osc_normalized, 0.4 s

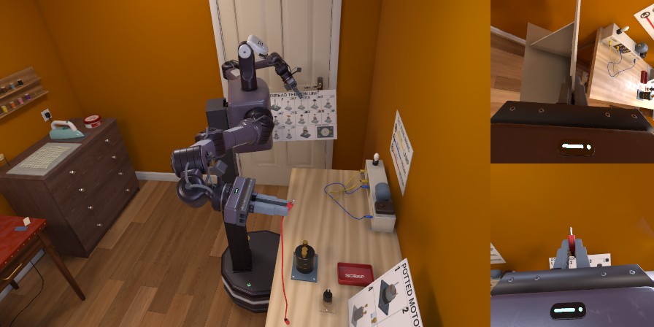R 83 -831 615, 96 -25 -15, -26 -97 0, 10. L 365 477 303, 47 -49 -74, -12 -86 50, 3. Base. Camera 29 -1349 1095, -3 83 -56, 99 -4 -11

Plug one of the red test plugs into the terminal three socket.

[0.007, -0.003, 0.123, -0.030, -0.079, 0.001, 0.99, 0.000, 0.000, 0.000, 0.000, 0.000, 0.000, 1.00, 0.000, 0.000, 0.000]
